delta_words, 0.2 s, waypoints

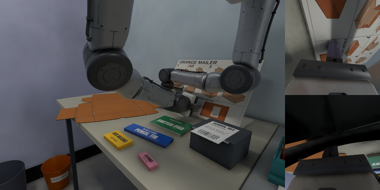R 128 246 770, -3 100 6, 46 7 -88, 0. L 252 204 659, 73 25 64, 28 -96 5, 0. Base. Camera 260, 0 23 97, 100 -1 0

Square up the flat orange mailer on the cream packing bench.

R right 0 L up 8 away 6 tipaway 4 tipright 6
